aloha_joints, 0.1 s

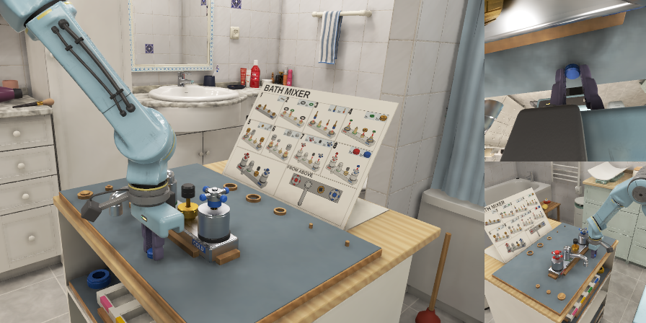R joints -30 31 -40 124 23 42 -45, 467 -9 833, 0 0 -100, 0 -100 0, 21. Torso joints 421. Base. Camera 188 -541 1179, 64 70 -30, 75 -66 4
[-0.517, 0.536, -0.691, 2.161, 0.396, 0.739, -0.784, 0.29, 0.421, 0.000, 0.000, 0.000]

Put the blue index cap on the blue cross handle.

[-0.527, 0.523, -0.702, 2.158, 0.376, 0.755, -0.775, 0.01, 0.421, 0.000, 0.000, 0.000]
